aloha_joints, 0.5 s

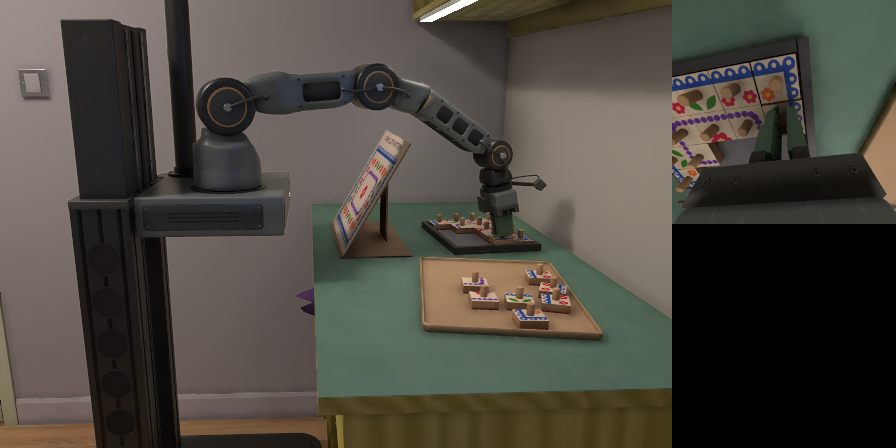R joints -13 77 47 -2 45 7, 696 143 49, 20 2 -98, 12 -99 0, 11. Torso joints 587. Base. Camera 238 -1207 406, 4 97 -24, 100 -4 0
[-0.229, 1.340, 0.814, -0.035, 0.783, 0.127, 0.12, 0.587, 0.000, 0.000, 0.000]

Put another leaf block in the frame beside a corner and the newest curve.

[-0.228, 1.365, 0.777, -0.034, 0.796, 0.124, 0.00, 0.587, 0.000, 0.000, 0.000]
